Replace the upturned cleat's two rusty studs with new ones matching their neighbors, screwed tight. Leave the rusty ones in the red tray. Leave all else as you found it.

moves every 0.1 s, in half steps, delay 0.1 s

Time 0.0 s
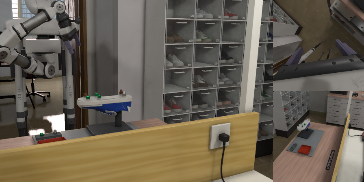C512 R420536664532592522485527405110e334535623

hold
R502502493
R505502482500500500496
R512506461500504503500
R520510437501510507488
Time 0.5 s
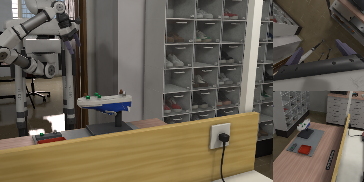C512 R421537659532592521484527405106e334535623

R525514419501518510500
R528516407502528514489
R528518404500532517500
R526518403498534518486
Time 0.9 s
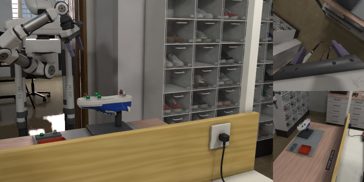C512 R427540640525595518464526410087e337533623

R528520402500534517500
R528522402498534516487
R528524404495534515500
R528526404495536515487
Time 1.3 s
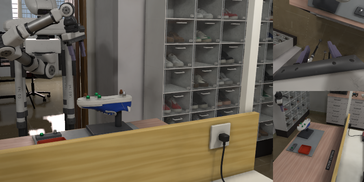C512 R433545619517598512440520422061e343529623

R528528404495536515500
R528530404494536514491
R528534407494534514500e554502490
R526540409493534513495
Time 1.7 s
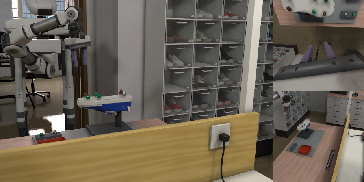C512 R439552599508600506420510440039e354527621

R525548413493534513500
R523556420493532510500
R518560438493522507500
R512558464496512504500
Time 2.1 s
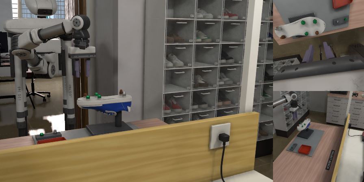C512 R443564582500600501409501459034e365530619

R506542483497506500500
R502520496
R500506500
R500502500
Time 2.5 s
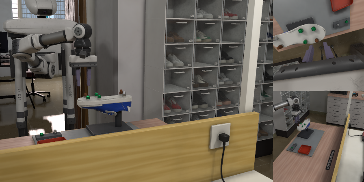C512 R444569580500600500408500461034e365533618

hold
hold
hold
R504508499
R507518499500500500494
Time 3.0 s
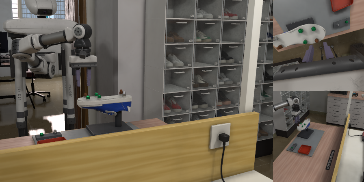C512 R444570580500600500408500461034e365533618

R510534499
R508542500500502500500
R506540500
R501530499
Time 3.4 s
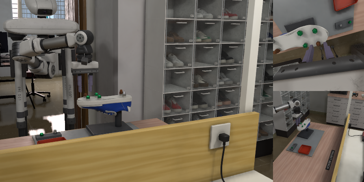C512 R446578580500600500407500462028e365537616

R500516500
R500506500
R500502500
R500500500500500500473
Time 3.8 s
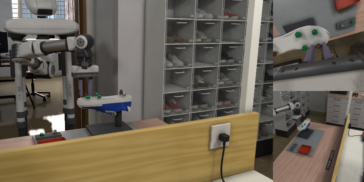C512 R446581580500600500407500462028e364538616

hold
hold
hold
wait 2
R500500500500488500500
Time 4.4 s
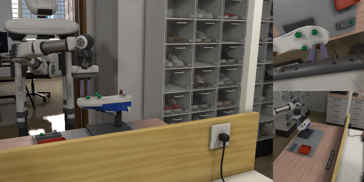C512 R446581580500600500407500462014e364538616

R500500500500476500500
R500500500500460500500
R500500500500440500500
R500500500501418501500
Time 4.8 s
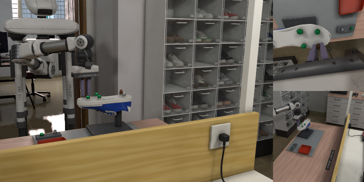C512 R446581580500600500423500437014e364539615

R500500500501404501500
R500500500500396500500
R500500500500394500500
R499500499500394500500
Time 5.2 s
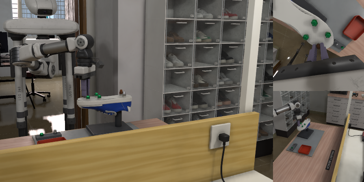C512 R446581580500600500487500401014e365542614

R499498499500394500500
R499498499499394501500
R499498499499394501500
R500498497499394501500e503500500
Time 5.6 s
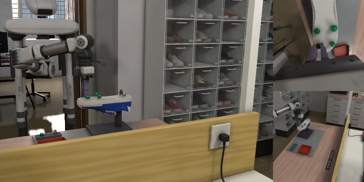C512 R446581580500600500562500421014e365545614

R500498497499394501500e503488503
R500498497499394501500
R500498497500394500500
R500498497500394500500
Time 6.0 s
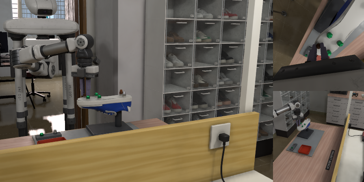C512 R446580580500600501599500489014e365545614

R500498497499394501500e501494501
R500498497499394501500e501484504
R500498497499398501500
R500498497500414500500
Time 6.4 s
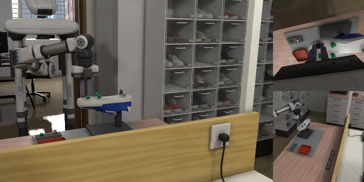C512 R446580580500600501578500562014e365544614

R501498499499434499512
R501500499497462500500
hold
hold
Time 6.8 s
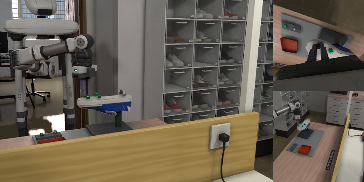C512 R446580580500600500555500584025e365545614

R501500499
R500498500500500500500
R500500500500504500500
R500500500500528500500
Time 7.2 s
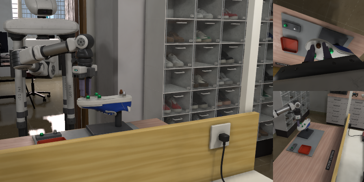C512 R446580580500600500556500583026e365545614

R500500500500558500500
R500500500500584500500
R500500500499602499500
R500500500499608499500
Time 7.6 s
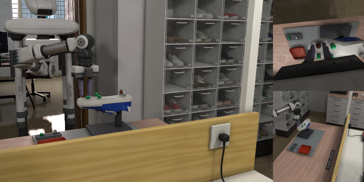C512 R446580580500600500592500539026e365543614

R500500500500610500500
R500500500501612499500
R500500500499610499500
R500500500499610499500
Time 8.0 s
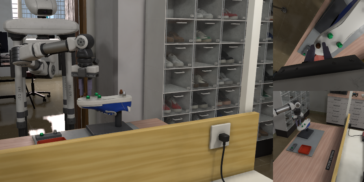C512 R446580580500600500591500459026e365540615

R500500500500610500500
R500500500500610500500
R500500500499610499500e498476510
R500500500499610499500
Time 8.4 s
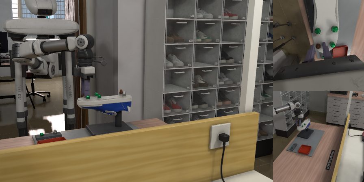C512 R446580580500600500531500405026e365536617

R500500500500610500500
R500500500500612500500e500498500
R500500500499612499500
R500500500499610499500
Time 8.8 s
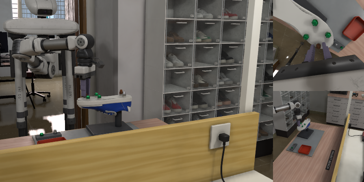C512 R446580580500600500451500413026e365534618

R500500500500610500500e497506500
R500500500500610500500
R499502499500610500500e500496503
R500498500499610499500e499504499
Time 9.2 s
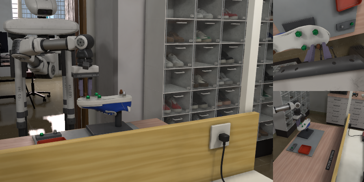C512 R446581580500600500403500477026e365533618

R500498500499610499500
R500500500500610500500e504492502
R500500500500608500500e500504497
R500500500500598500500
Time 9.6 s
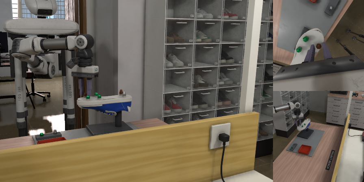C512 R446580580500600500417500555026e365533618

R500502500500584500500e499500501
R500500500500562500500
R499500501500542500500
R500500500500522500500
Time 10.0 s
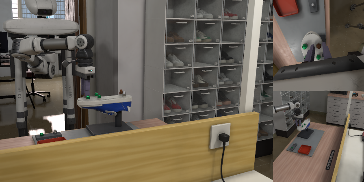C512 R446580580500600500453500588026e365533618

hold
hold
R500500500500498500474
hold
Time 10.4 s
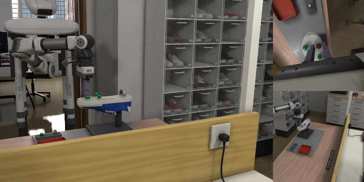C512 R446580580500600500455500589026e365532618

hold
hold
hold
hold
R500500500500474500500
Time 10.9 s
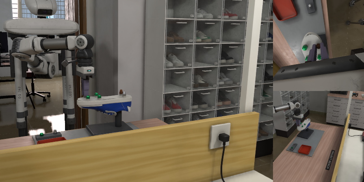C512 R446580580500600500455500589014e365532618

R500498500500444500500
R500498500500418500500
R500498500500402500500
R501498499500396500500
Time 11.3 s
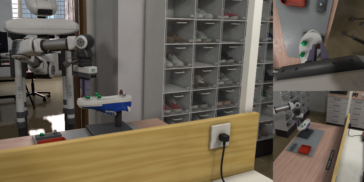C512 R446580580500600500414500551014e364535617

R501498499500394500500
R500498500500394500500
R500498500500394500500
R500498500500394500500
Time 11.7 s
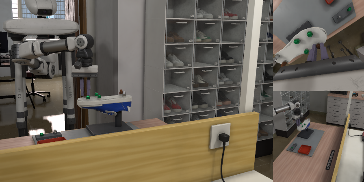C512 R446580580500600500403500475014e364539616

R500498500500394500500
R501498499501394501500
R500498500500394503500
R500498500500394500500
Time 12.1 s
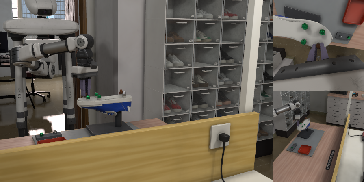C512 R446580580500600500450500413014e365542614

R500498500500394500500
R500498500499394501500
R501498499499394501500
R501498499501394501500e503492503
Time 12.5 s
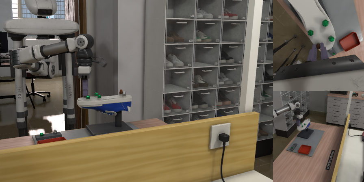C512 R446580580500600500527500404014e365545614

R501498499500394500500
R499498499499394501500
R500498497499394501500
R501498499500394500500
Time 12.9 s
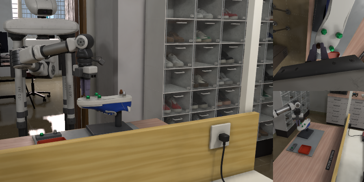C512 R446580580500600500588500452014e365545614

R501498499500394500500e498488504
R501498499500394500500
R501498499499396501500
R501498499499394501500
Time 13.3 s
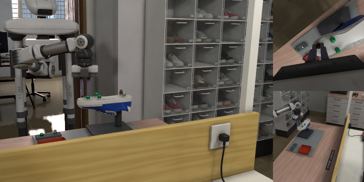C512 R446580580499600501596500528014e366544614

R501498499499396499500
R501498499499412499500
R501498499500434500512
R501498499500464500500
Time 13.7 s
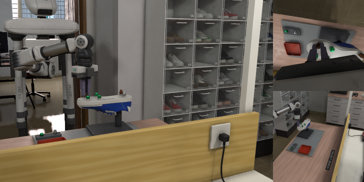C512 R446580580500600501559500581014e366546613

hold
hold
hold
hold
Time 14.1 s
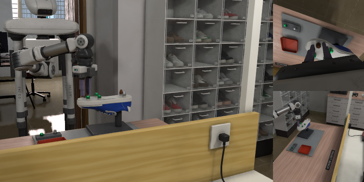C512 R446580580500600500555500583026e366546613

R500500500500504500500
R500500500500528500500
R500500500500558500500
R499500501500584500500
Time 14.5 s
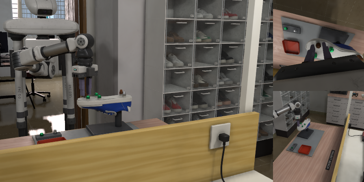C512 R446580580500600500572500570026e366546613

R499502501499600499500
R500500500499608499500
R500500500500610500500
R500500500500610500500
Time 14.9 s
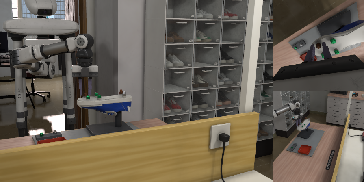C512 R446580580500600500600500499026e365543614

R500500500500610500500
R500500500500612500500
R500500500499612499500
R500500500499610499500
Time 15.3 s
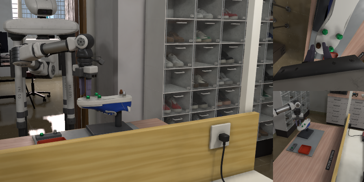C512 R446580580500600500566500425026e365540615

R500500500500610500500
R500500500500610500500
R500500500499610499500e497478508
R500500500499610499500
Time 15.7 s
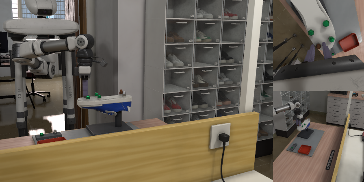C512 R446580580500600500490500400026e365536617

R500500500500610500500
R500500500500610500500e501490504
R500498500499610499500e499496501
R500500500499610499500
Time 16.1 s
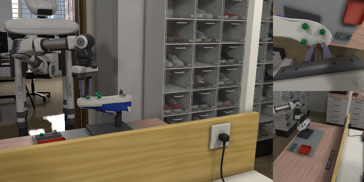C512 R446580580500600500420500440026e365533618

R500500500500612500500e500500500
R500500500500612500500e500506497
R500500500500610500500
R500500500500610500500e501504499
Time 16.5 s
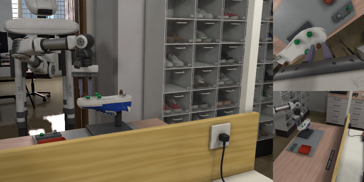C512 R446580580500600500402500518026e365533618

R500500500500608500500
R500502500500598500500e501496501
R500500500500582500500
R500498500500562500500e499504499
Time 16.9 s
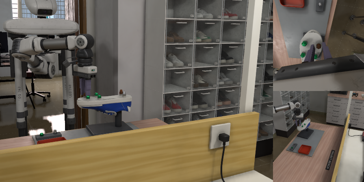C512 R446580580500600500438500579026e365532618

R500498500499542501500e502516493
R500500500500522500500
R500502500
hold
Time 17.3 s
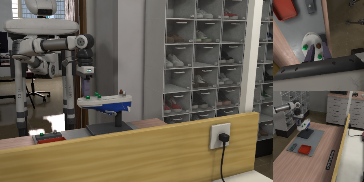C512 R446580580500600500456500590026e365535617

R500500500500498500474
hold
hold
hold
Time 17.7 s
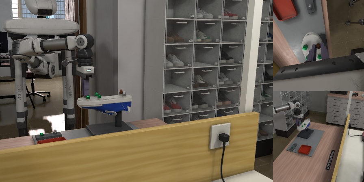C512 R446580580500600500455500589014e365535617

hold
hold
R500500500500474500500
R500500500500442500500
R500498500500418500500
